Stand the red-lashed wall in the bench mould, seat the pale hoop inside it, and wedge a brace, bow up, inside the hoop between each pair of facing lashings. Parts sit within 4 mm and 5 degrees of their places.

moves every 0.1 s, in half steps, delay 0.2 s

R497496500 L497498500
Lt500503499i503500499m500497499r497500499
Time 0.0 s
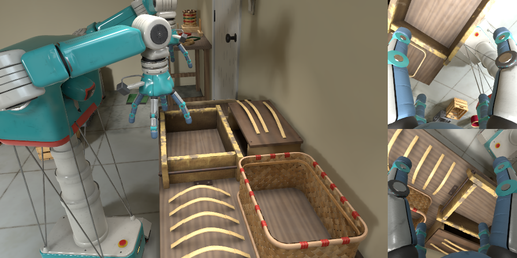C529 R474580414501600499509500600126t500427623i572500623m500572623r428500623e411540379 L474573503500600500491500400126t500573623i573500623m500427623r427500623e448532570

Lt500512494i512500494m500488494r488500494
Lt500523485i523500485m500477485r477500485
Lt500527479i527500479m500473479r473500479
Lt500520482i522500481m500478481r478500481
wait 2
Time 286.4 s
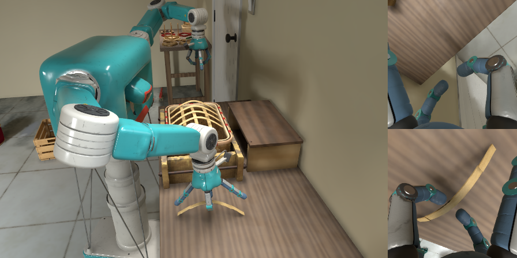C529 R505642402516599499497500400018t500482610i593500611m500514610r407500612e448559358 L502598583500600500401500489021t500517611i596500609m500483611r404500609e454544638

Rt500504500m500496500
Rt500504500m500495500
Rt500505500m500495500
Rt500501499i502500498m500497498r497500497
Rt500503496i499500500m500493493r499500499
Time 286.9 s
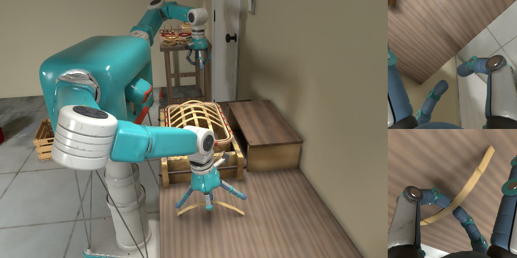C529 R505643403517599499497500400009t500488611i594500611m500510612r407500611e448559358 L502598583500600500401500489021t500517611i596500609m500483611r404500609e454544638

R498494499t500506494i497500503m500489490r502500502
R499482502i495500504m500491493r504500503
R500464507500498500500t500505497i496500503m500493495r504500503
R496448522500496503500m500492495r504500503
R493438540499496504500t500506496i497500502m500491494r504500503
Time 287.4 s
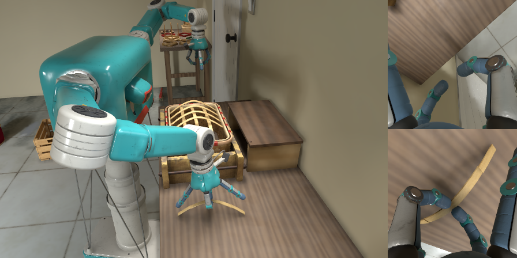C529 R505640403517599499497500400006t500489610i590500614m500508610r411500614e448558358 L502598583500600500401500489021t500517611i596500609m500483611r404500609e454544638

R494432558499496504500i496500502
R491430571500496507500
R491432576500496507500i495500503e544472528
R490436580500496507500i494500503e549468534
R490438583500496507500e551470538
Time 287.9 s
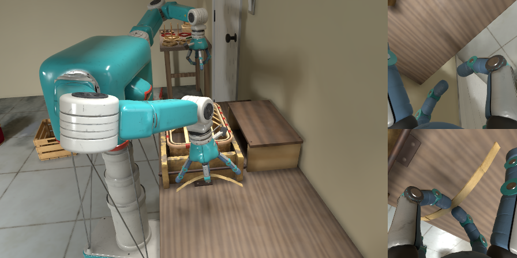C529 R503623417512599499501499400006t500489610i584500617m500508610r415500617e455551363 L502598583500600500401500489021t500517611i596500609m500483611r404500609e454543638

R490442583501496506500i495500502e551472546
R491444586501496506500i496500502
R489448587500494507500
R488454589500494507500
R489464587501496506500
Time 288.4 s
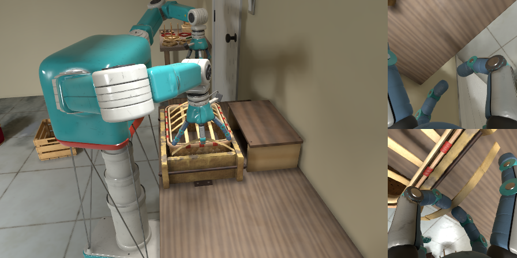C529 R501608440507600500505499400006t500489610i577500621m500508610r415500618e469543376 L502598583500600500401500489021t500517611i596500609m500483611r404500609e454543638

R490480580501496506500
R492498564500496507500
R496514539501496506500
R497518518
R496510505
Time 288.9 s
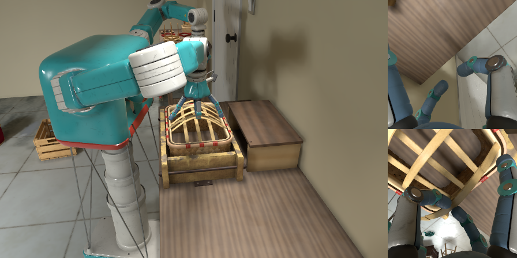C529 R498603461500600499509499400006t500489610i576500622m500508610r415500618e480541391 L502598584500600500401500489021t500517611i596500609m500483611r404500609e454543638

R497502500
hold
hold
R498510499e500498503
R498522499499500502500
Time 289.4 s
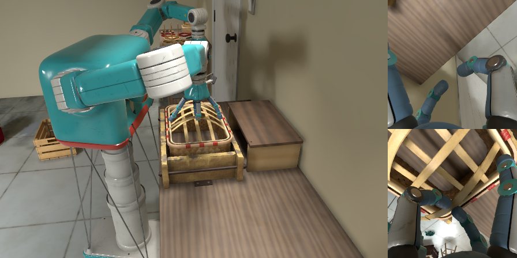C529 R498605462500600500510500400006t500489610i576500622m500508610r415500618e481542392 L502598583500600500401500489021t500517611i596500609m500483611r404500609e454543638

R500522500
R502516501
R504506501
R507500500501500498500
R504496501501500488500
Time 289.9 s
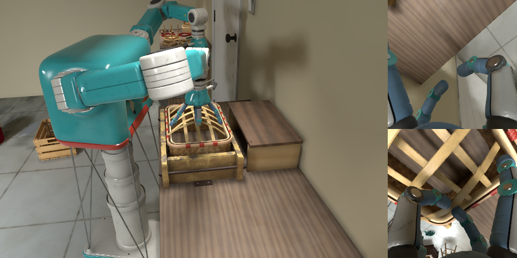C529 R498610462499600499510499401006t500489610i576500622m500508610r415500618e482544393 L502598583500600500401500489021t500517611i596500609m500483611r404500609e454543638

R500496500502500477500
R498496499503500472500
R500498500503500472500
R504498501501500478500
R507498500500500487500
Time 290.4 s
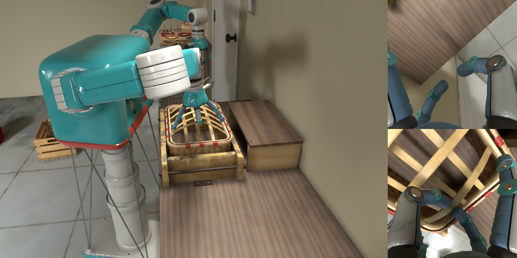C529 R499610462518598502510500401006t500488610i576500622m500508611r415500618e480542391 L502598583500600500401500489021t500517611i596500609m500483611r404500609e454543638

R504502501500500487500
R500506500502500484500
R496508499502500487500
R494506498502500491500
R496504499
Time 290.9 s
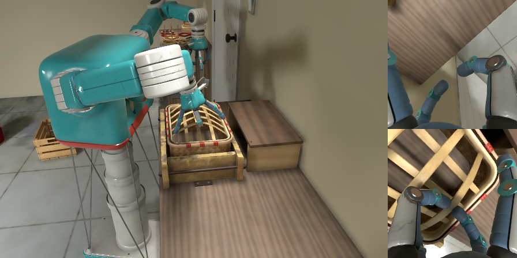C529 R500612462531595503510500401007t500488610i576500622m500509611r414500617e480542390 L502598583500600500401500489021t500517611i596500609m500483611r404500609e454543638

R497500500500500500500
hold
R497498500t500506496i499500500m500492494
Rt500504497m500493495
hold
Rt500503498m500495497
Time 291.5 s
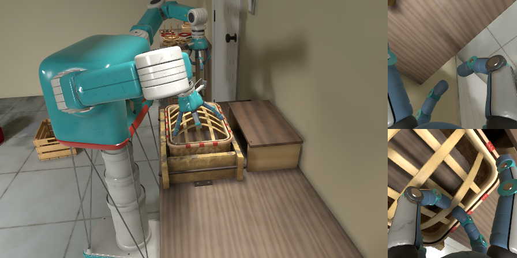C529 R499612462531595503510500401007t500488611i575500622m500509611r415500617e480543390 L502598583500600500401500489021t500517611i596500609m500483611r404500609e454543638

Rt500501499m500498499
Rt500499500m500501500r499500500
Rt500498500m500502500
Rt500496500m500504500
Rt500495500m500505500
Rt500497500i511500495m500507500r493500495
Ri514500492
Rr491500493
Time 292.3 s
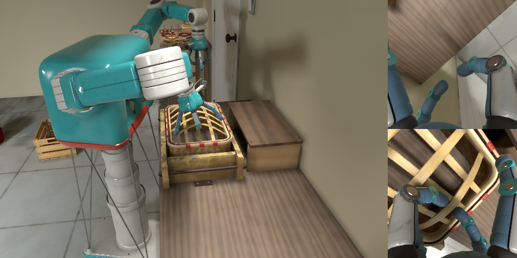C529 R499612462531595503510500401017t500483611i577500621m500514611r414500617e480543390 L502598583500600500401500489021t500517611i596500609m500483611r404500609e454543638

Ri511500492r493500494
R499496502i509500493r496500497
R498484506i507500495r497500497
R498474516500500497500
R496480542500500490500i502500498
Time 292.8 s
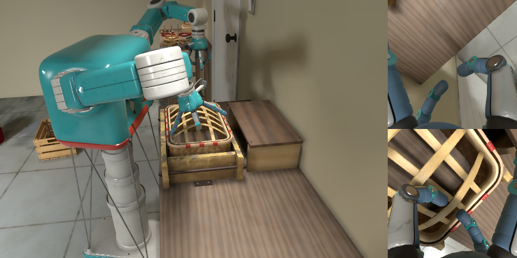C529 R499611462531595503510500401020t500483611i594500610m500517611r406500610e480542390 L502598583500600500401500489021t500517611i596500609m500483611r404500609e454543638

R491490568500500483500
R489496577502500477500e535488586
R487498570503500472500
R487502540504500471500
R490504513503500472500
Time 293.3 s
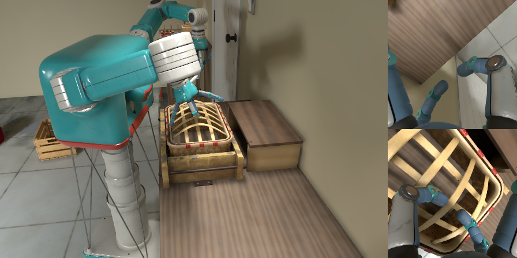C529 R498609479547588504510500401021t500483611i596500608m500517611r404500608e487539409 L502598583500600500401500489021t500517611i596500609m500483611r404500609e454543638

R493502500503500480500i500500501
R493500500501500488500
R496500502500500493500i500500501
hold
R498498499
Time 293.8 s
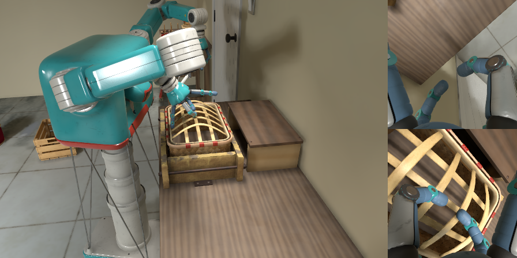C529 R496609481561579506510500401021t500483611i596500608m500517611r404500609e489540415 L502598583500600500401500489021t500517611i596500609m500483611r404500609e454543638

Ri501500499
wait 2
R497498498
R495498496
R494498498
R496498499
